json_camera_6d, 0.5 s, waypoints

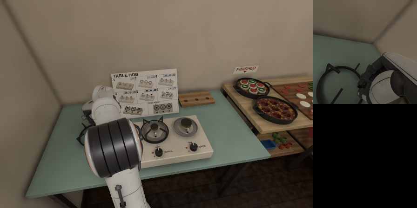R -354 113 900, 0 74 67, -81 -39 43, 0, tips 23 56 176, 33 78 177, 10 76 177, -14 57 86, -30 57 78. Base. Camera 762, 0 -74 -67
{"arm": {"position": [-0.354, 0.113, 0.900], "rotation": [-0.582, 0.550, -0.600, -0.813, -0.389, 0.432], "gripper": 0.000, "thumb": [0.023, 0.056, 0.176], "index": [0.033, 0.078, 0.177], "middle": [0.010, 0.076, 0.177], "ring": [-0.014, 0.057, 0.086], "little": [-0.030, 0.057, 0.078]}, "base": [0.000, 0.000, 0.000]}

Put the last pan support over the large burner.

{"arm": {"position": [-0.338, 0.032, 0.840], "rotation": [-0.582, 0.537, -0.611, -0.813, -0.393, 0.430], "gripper": 0.000, "thumb": [0.026, 0.089, 0.161], "index": [0.030, 0.063, 0.171], "middle": [0.007, 0.060, 0.169], "ring": [-0.014, 0.059, 0.080], "little": [-0.030, 0.059, 0.073]}, "base": [0.000, 0.000, 0.000]}
